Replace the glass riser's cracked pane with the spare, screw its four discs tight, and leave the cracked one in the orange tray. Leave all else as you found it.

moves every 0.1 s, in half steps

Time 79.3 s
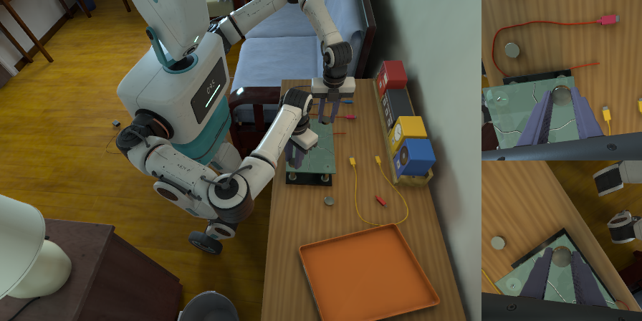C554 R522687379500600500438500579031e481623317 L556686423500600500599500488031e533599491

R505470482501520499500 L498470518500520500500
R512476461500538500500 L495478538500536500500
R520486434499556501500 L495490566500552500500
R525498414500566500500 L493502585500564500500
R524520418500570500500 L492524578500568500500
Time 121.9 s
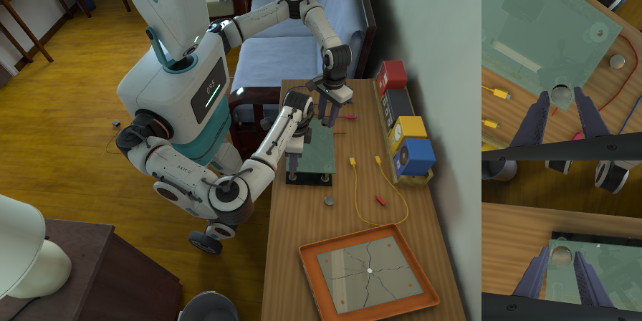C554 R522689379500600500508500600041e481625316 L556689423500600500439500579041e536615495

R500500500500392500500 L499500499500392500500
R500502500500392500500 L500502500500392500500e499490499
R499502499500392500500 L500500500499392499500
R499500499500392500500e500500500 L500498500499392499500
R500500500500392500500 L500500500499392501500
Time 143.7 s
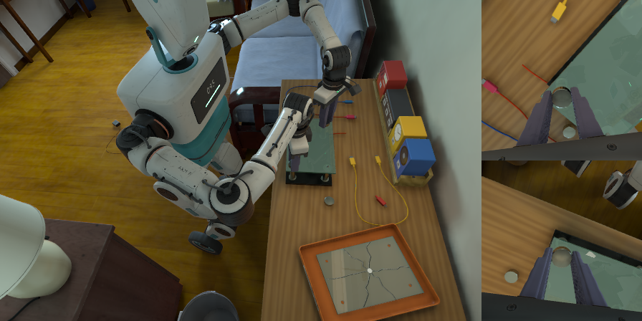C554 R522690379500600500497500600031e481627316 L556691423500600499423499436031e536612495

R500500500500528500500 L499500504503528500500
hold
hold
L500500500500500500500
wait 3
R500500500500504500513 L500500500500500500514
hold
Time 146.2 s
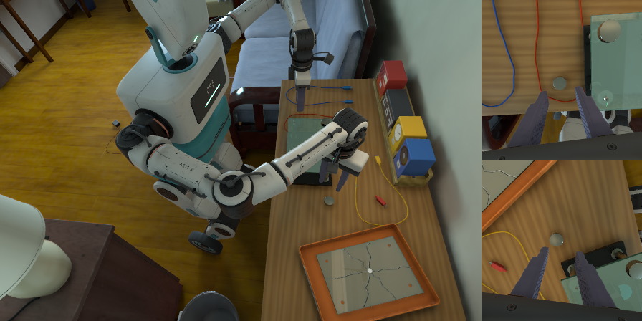C554 R548688356499600500416499554044e483627320 L534690446501600500501500400045e523612520

R511592492499428499500 L494586506501436501500
R503582500500444497500 L499572501500450500500
R500558500500462497500 L500550500500466500500
R500530500499478499500 L500526500500480500500e504504496
Re500498500 L500510500e501496499
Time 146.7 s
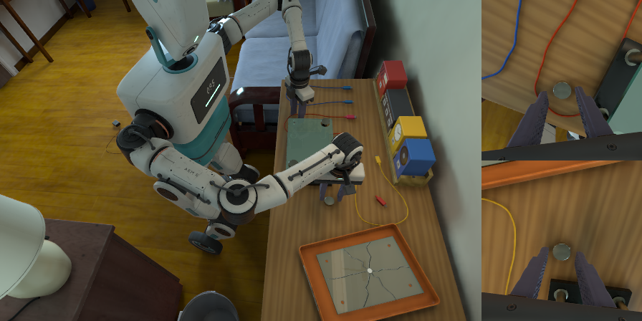C554 R550706355500600500401500513044e483636320 L534706447500600501540501408045e526617518

R500502500
hold
hold
R500508500 L501510499
R500522500 L503524500
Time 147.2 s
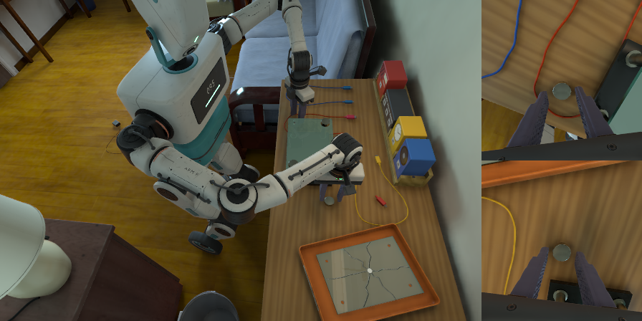C554 R550707355500600499401500511044e483635320 L534707447500600501542501409045e526617518

R500532500 L503530500
R500530500 L500530500497500500500
R499520501 L500520500
R499508501
hold
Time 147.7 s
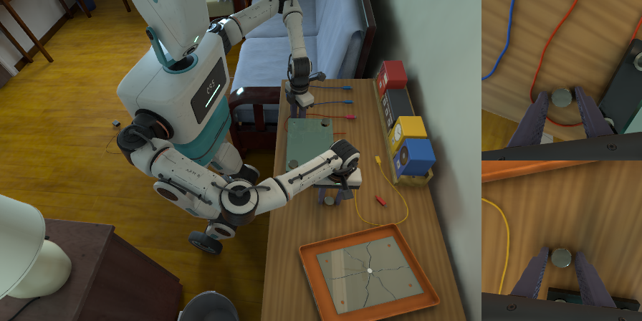C554 R549713355500600499401500511044e483639321 L534713447500600499542500409045e527620518

L500500500
R500500500501500499460 L500500500500500500460
R500500500501500499460 L500500500500500500460
R500500500500500500460 L500500500500500500460
hold
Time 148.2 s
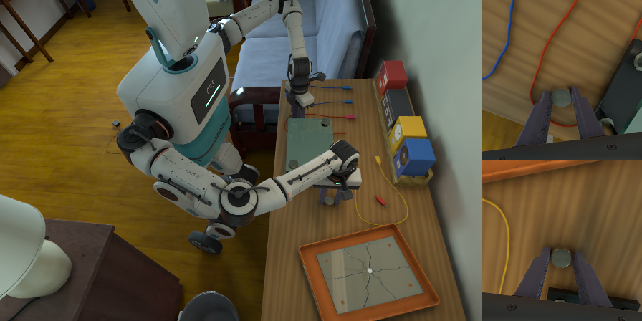C554 R550713355500600500401500511031e483639320 L534713447500600499542499409031e527620518

R500500500500500500462 L500500500500500500468
hold
hold
R500486500500496500500 L500488500500498500500
R500464500501488501500 L500466500503494500500
R500434500501470501500 L500440500503486500500
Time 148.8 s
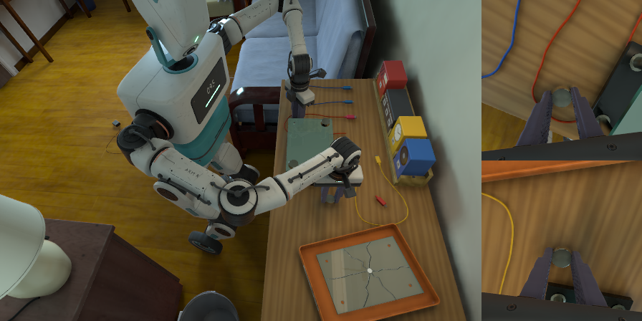C554 R549708355500600501400500504031e483637320 L534708447500600500545500411031e526619518

R500412500500448500500 L499416499500474500500e486468511
R501400504500432500500 L497402497500466500500e486462508
R500400511500426500500 L496400493500462500500e489460500
R499422534500424500500 L491420467501458501500
R499452565500422500500e522470537 L483448436501458501500
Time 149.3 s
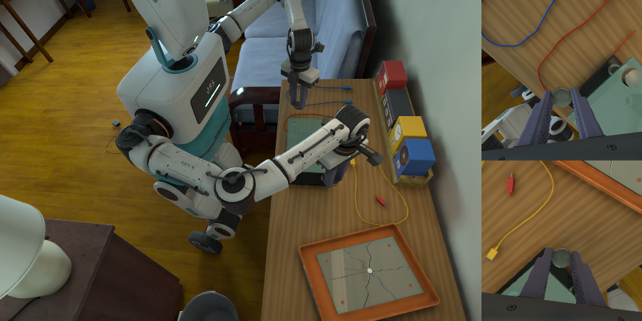C554 R549684360500600501418501442031e484625322 L532684442500600501573500431031e524609518

R501482582499426501500 L477478419500460500500
R501502585500432500500 L476502420497464500500
R499516565500444500500 L484516443497472500500
R499526531500460500500 L493526473499482501500
R501522507501478499500 L500522492499490501500
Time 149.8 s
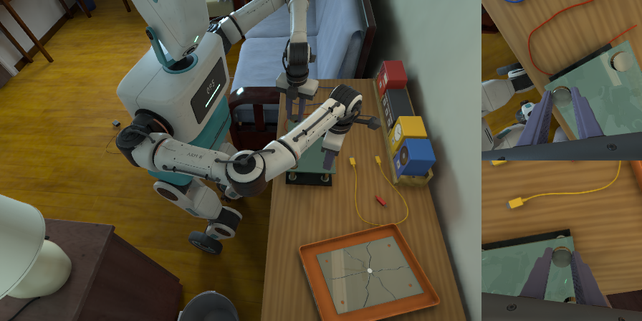C554 R550687376499600500458499409031e489625332 L528687427500600501588501452031e532603501

R501510501
hold
hold
L500500500
R499506499 L499506501
R499512499 L497512500
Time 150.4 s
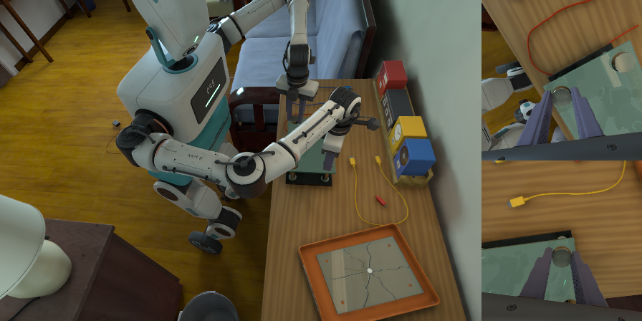C554 R550688376500600500459500409031e489626331 L528688427500600500588500453031e532604501

R499514499 L497512500
R500510500 L500510500
hold
hold
R500504500499538501500 L499504501500544500500e500500497
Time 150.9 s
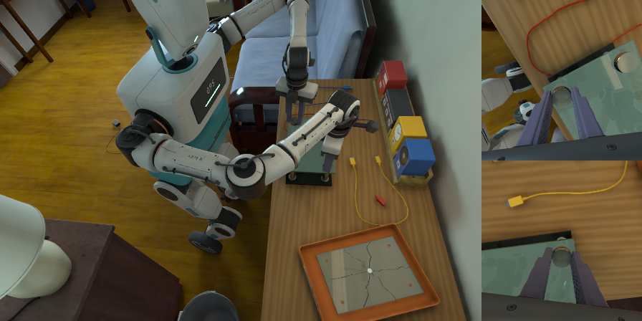C554 R549689376500600500459500409031e489627331 L528689427500600500588500453031e532605500

R500504500500578500500 L499504501500588500500
R500504500500592500500e499496499 L499504501500606500500e501506501
R500504500501594501500 L499504501500608500500
R500504500500594500500 L499504501501608499500
R500504500500594500500 L499504501501608499500
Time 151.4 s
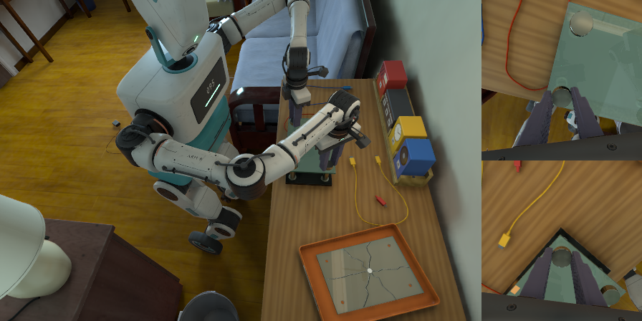C554 R549690376500600500406500466031e489627331 L528689427500600500516500401031e533607500

R500504500500594500500e500500500 L499504501500610500500
R500504500500594500500 L497504503501610501500
R500504500500594500500 L497504503501608501500
R500504500500594500500e500500500 L499504504501608501500e500510500
R500504500500592500500 L499504504503608500500
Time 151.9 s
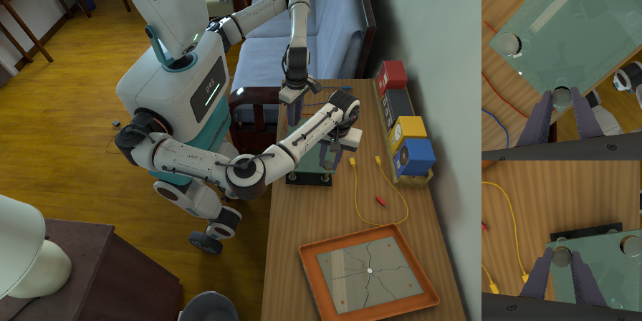C554 R549690376500600500409500542031e489627331 L528689427500600499432500427031e533609501

R500504500500592500500 L499504504503608500500
R500504500500594500500 L499504504501608499500
R500504500500594500500e499498499 L499504504501608499500e501510501
R500504500500594500500 L500504503501610499500
R500504500500594500500 L500504503501610499500
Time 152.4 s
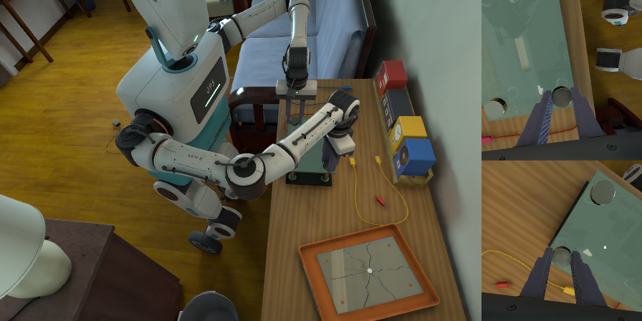C554 R549690376500600500483500598031e489627331 L528690427500600499404500528031e534612502

R500504500500592500500 L501504504501608499500e500502497
R500504500500592500500e499498499 L501504504501608499500e499494499
R500504500500594500500 L501504504501608499500
R500504500500594500500 L501504504500608497500
R500504500500594500500 L500504503500608497500
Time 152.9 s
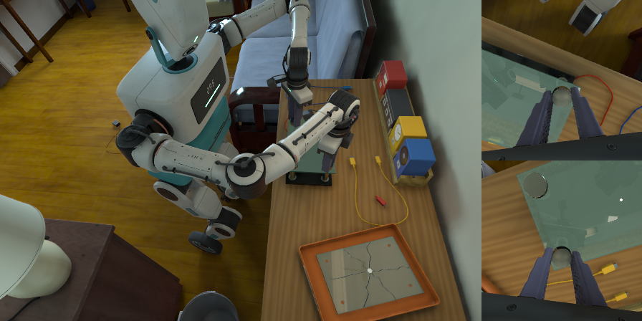C554 R549690376500600500557500582031e489627331 L528690427499600500463500593031e534614502

R500504500500592500500e499500499 L501504501500608497500
R500504500500592500500 L501504501499608499500
R500504500500594500500 L501504501500608500500
R500504500500594500500e499500499 L501504501500608500500e500508503
R500504500500592500500 L501504501500608500500
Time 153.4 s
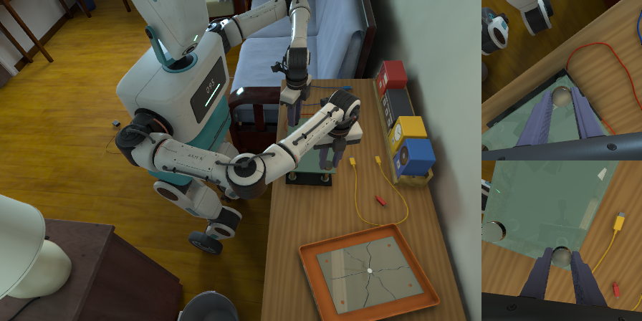C554 R549690376500600500600500500031e489627332 L528690427500600500566500575031e535616502

R500504500500592500500 L501504501500608500500
R500504500500586500500 L501504501500602500500
R500500500500554500500 L501500501500564500500
R500498500500520500500 L500496500500524500500
R500496500
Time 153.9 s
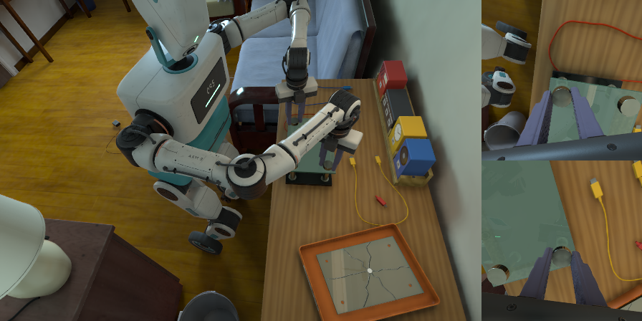C554 R549690376499600500584500445031e489628332 L528690427500600500599500517031e535618502

hold
hold
R500496500499500499510 L500496500500500500510
hold
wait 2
R499498499500500500500
